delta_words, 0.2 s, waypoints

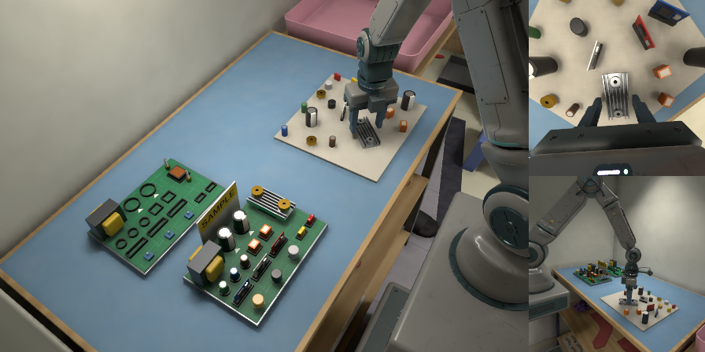R 200 735 780, 0 100 0, 98 0 21, 55. Base. Camera 774, -5 76 65, 100 6 0

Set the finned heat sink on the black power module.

R down 10 B500500500
